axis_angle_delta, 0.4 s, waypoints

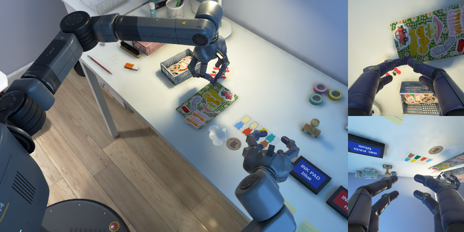R 779 226 140, 27 81 -51, -95 32 0, 38, tips 22 -28 176, 22 29 176, -22 28 176, -22 -28 176. L 606 586 61, 4 7 -100, -84 -54 -7, 9, tips 22 11 176, 22 -17 176, -22 -43 171, -22 43 171. Camera 598 -279 934, -11 60 -79, 99 7 -8

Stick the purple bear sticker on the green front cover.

right position: 0.0 0.0 0.0; rotation: -0.79 0.21 -0.57 0.4; gripper: 3.8; thumb: 0.0 0.0 0.0; index: 0.0 0.0 0.0; middle: 0.0 0.1 0.0; ring: 0.0 0.0 0.0
left position: 0.1 0.0 0.0; rotation: 0.02 1.00 0.04 0.3; gripper: 0.1; thumb: 0.0 -0.2 0.0; index: 0.0 0.7 0.0; middle: 0.0 0.0 0.0; ring: 0.0 0.0 0.0
